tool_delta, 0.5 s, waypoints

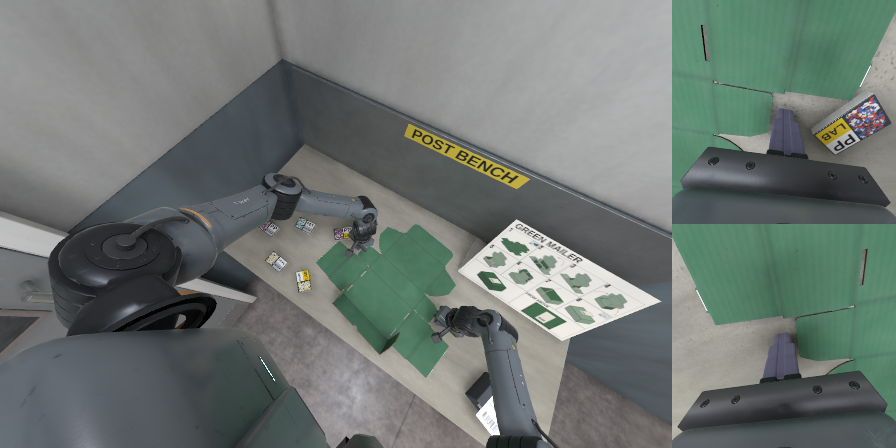R 390 927 3, 0 100 0, -70 -1 71, 0. L 99 926 302, 0 100 0, -70 0 72, 0. Base. Camera 942, 0 92 40, 100 0 0

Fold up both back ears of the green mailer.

R499500503500500500501 L500499504500500500500 B500500500
